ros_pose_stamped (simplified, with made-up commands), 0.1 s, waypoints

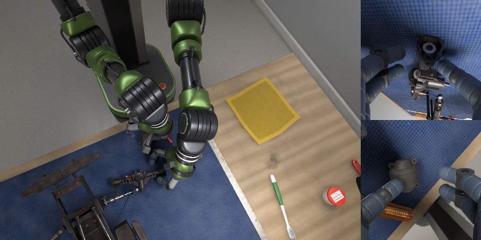R 627 -138 56, -20 -33 -92, -58 -71 39, 40, tips 0 -29 146, 12 28 147, -12 28 147. L 743 -139 30, -19 -47 -86, 98 -17 -12, 36, tips 0 28 145, 12 -26 147, -12 -26 147. Camera 847 -165 722, -30 21 -93, 44 90 6
right_pose: {position: {x: 0.6268, y: -0.1382, z: 0.0563}, orientation: {x: 0.925, y: -0.325, z: -0.041, w: 0.194}}
right_gripper: {position: 0.0402}
right_thumb: {thumb_x: 0.0000, thumb_y: -0.0292, thumb_z: 0.1459}
right_index: {index_x: 0.0115, index_y: 0.0279, index_z: 0.1466}
right_middle: {middle_x: -0.0115, middle_y: 0.0281, middle_z: 0.1467}
left_pose: {position: {x: 0.7434, y: -0.1394, z: 0.0298}, orientation: {x: 0.729, y: 0.632, z: -0.234, w: 0.122}}
left_gripper: {position: 0.0362}
left_thumb: {thumb_x: 0.0000, thumb_y: 0.0275, thumb_z: 0.1451}
left_index: {index_x: 0.0115, index_y: -0.0257, index_z: 0.1466}
left_middle: {middle_x: -0.0115, middle_y: -0.0257, middle_z: 0.1467}

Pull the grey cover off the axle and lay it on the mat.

right_pose: {position: {x: 0.6271, y: -0.1377, z: 0.0564}, orientation: {x: 0.925, y: -0.324, z: -0.041, w: 0.194}}
right_gripper: {position: 0.0396}
right_thumb: {thumb_x: 0.0000, thumb_y: -0.0291, thumb_z: 0.1459}
right_index: {index_x: 0.0115, index_y: 0.0278, index_z: 0.1467}
right_middle: {middle_x: -0.0115, middle_y: 0.0282, middle_z: 0.1467}
left_pose: {position: {x: 0.7434, y: -0.1394, z: 0.0298}, orientation: {x: 0.728, y: 0.632, z: -0.236, w: 0.119}}
left_gripper: {position: 0.0375}
left_thumb: {thumb_x: 0.0000, thumb_y: 0.0295, thumb_z: 0.1451}
left_index: {index_x: 0.0115, index_y: -0.0283, index_z: 0.1465}
left_middle: {middle_x: -0.0115, middle_y: -0.0284, middle_z: 0.1468}
